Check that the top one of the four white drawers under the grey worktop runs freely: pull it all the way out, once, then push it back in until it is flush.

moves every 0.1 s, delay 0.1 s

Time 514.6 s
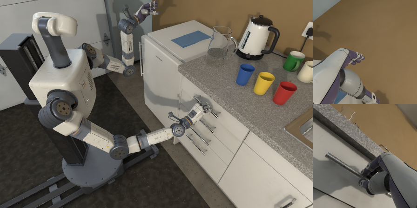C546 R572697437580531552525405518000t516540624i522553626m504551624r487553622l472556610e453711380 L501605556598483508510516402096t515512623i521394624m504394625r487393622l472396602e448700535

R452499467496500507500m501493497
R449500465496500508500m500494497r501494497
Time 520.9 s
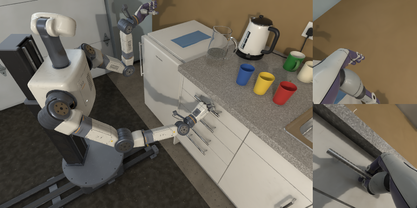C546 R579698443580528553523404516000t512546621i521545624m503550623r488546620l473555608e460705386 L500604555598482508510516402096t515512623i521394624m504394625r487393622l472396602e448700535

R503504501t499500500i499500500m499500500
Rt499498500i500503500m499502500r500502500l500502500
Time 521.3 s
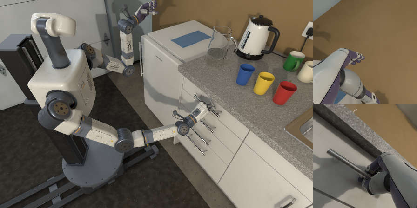C546 R579698443580529553524404516000t511543622i521545624m503550623r488546620l473555608e460705386 L500604555598482508511516402096t515512623i521394624m504394625r487393622l472396602e448700535

R502503499t502476502i502530501m499519502r499523502l499519501
R501502499t503468503i500546500m499530503r499533502l499526501
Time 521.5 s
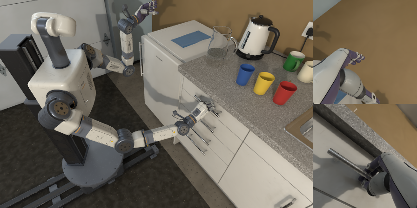C546 R579699443580529553524404516000t511542622i521548623m503552622r488551620l473559608e460705385 L500605555598483508510516402096t515512623i521394624m504394625r487393622l472396602e448700535

Rt502476502i499541500m500530504l499518501e502498495
R498495497t502487500i498540498m502527502r500521500l501510500
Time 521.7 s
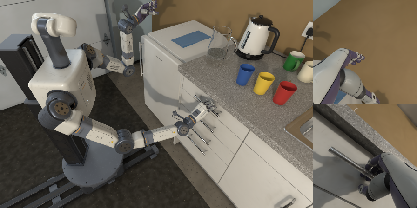C546 R579700442580529552524404516024t513523624i522562622m503562622r487567621l472574610e460706385 L500605555598483508510516402096t515512623i521394624m504394625r487393622l472396602e448700535

R492491493i497530497m503527500r501514500l501506499
R481489486498500503500t501498500i497523498m503523499r501506500
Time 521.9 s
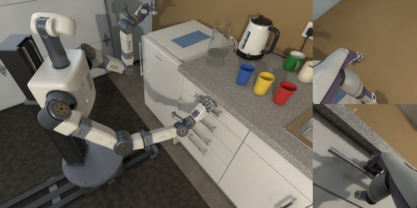C546 R578699441580528553523404516053t514511625i521582622m503577624r487582621l472582610e459706383 L500604555598482508510516402096t515512623i521394624m504394625r487393622l472396602e448700535

R468485477495500508500i499505501m502512500r500499500
R459480471493500511500i501487505m499494501
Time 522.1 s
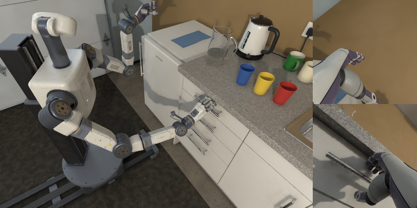C546 R575697440580530552525405517073t515510624i519602620m505595624r488588621l473586609e457709378 L501605556598483508511516402096t515512623i521394624m504394625r487393622l472396602e448700535

R455476470491500514500i501482505
R454476471489500516500i502485503m499488501
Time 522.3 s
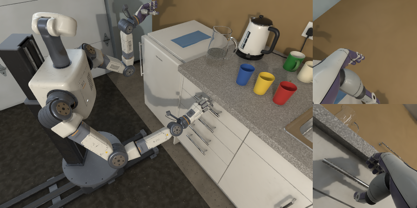C546 R567693434578538551531407521073t515509625i519599622m505597624r488586621l473587609e453710364 L501605555598483508510516402096t515512623i521394624m504394625r487393622l472396602e448700535

R454476471489499517500
R458478472489499517500
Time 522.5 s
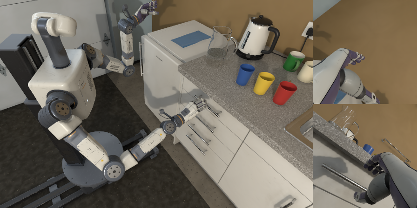C546 R558689428573549547541413527064t515509625i520587625m504589625r487586621l473587609e452703346 L501605555598483508510516402096t515512623i521394624m504394625r487393622l472396602e448700535

R465481476491499515500
R475485483493500511500
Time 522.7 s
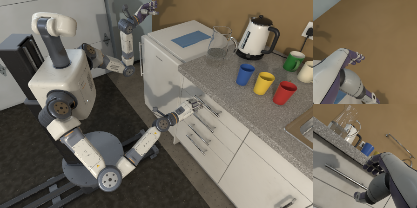C546 R548685422567560543551420533060t515509625i521585625m504585625r487586621l473587609e453691331 L501605555598483508510516402096t515512623i521394624m504394625r487393622l472396602e448700535

R487492492
R497497497
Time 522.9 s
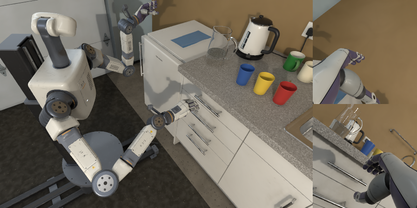C546 R543682419562568540557426537060t515509625i521585625m504585625r487586621l473587609e452682323 L500605555598483508510516402096t515512623i521394624m504394625r487393622l472396602e448700535

hold
hold
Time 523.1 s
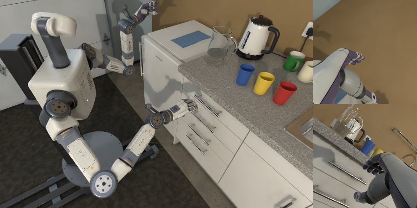C546 R541681418561569539558428537060t515509625i521585625m504585625r487586621l473587609e452681322 L501605555598483508510516402096t515512623i521394624m504394625r487393622l472396602e448700535

hold
hold
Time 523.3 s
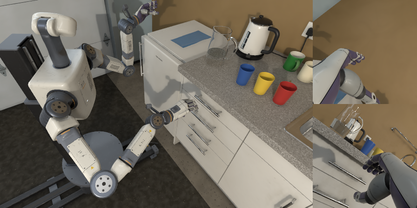C546 R542681418560569540558428538060t515509625i521585625m504585625r487586621l473587609e452681322 L501605555598483508510516402096t515512623i521394624m504394625r487393622l472396602e448700535

hold
hold
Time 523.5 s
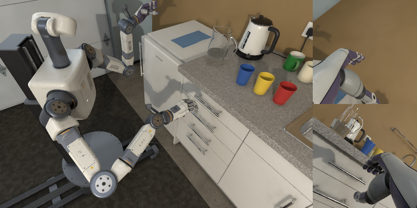C546 R542681418560569540558428538060t515509625i521585625m504585625r487586621l473587609e452681322 L501605555598483508510516402096t515512623i521394624m504394625r487393622l472396602e448700535

hold
hold
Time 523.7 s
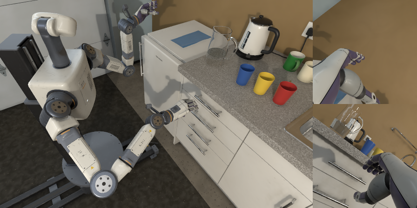C546 R542681418560569540558428538060t515509625i521585625m504585625r487586621l473587609e452681322 L501605555598483508510516402096t515512623i521394624m504394625r487393622l472396602e448700535

hold
hold
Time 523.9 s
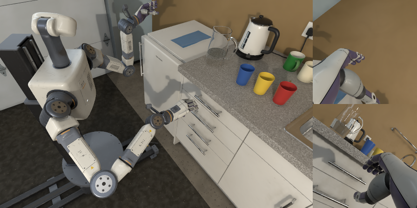C546 R542681418561569540558428538060t515509625i521585625m504585625r487586621l473587609e452681322 L501605555598483508510516402096t515512623i521394624m504394625r487393622l472396602e448700535

done
